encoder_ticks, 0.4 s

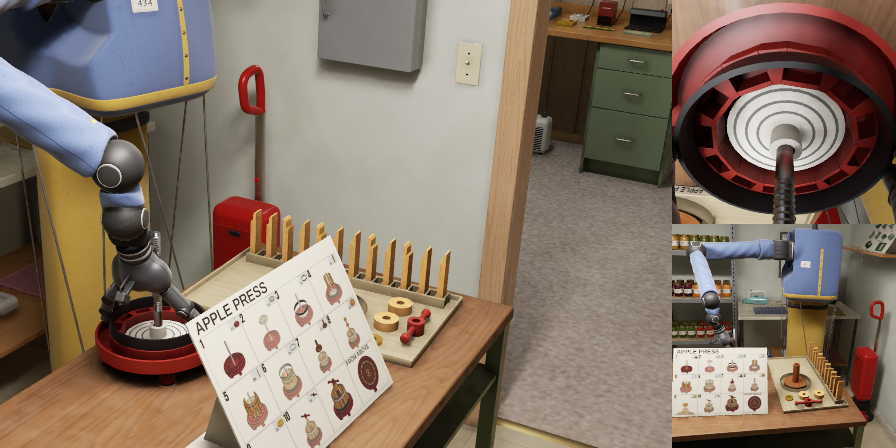R joints 91 64 -120 98 -56 18 -76, 643 -449 83, -14 35 -93, -94 -34 1, 152, tips 0 -102 171, 15 100 172, -15 101 172. Torso joints 845. Camera 1909 -1496 948, -58 72 -37, 77 64 5
3085,2774,677,3160,1409,2253,1183,152,0,-102,171,15,100,172,-15,101,172,845

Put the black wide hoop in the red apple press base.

3104,2784,675,3162,1397,2262,1176,152,0,-108,166,15,108,166,-15,107,168,849
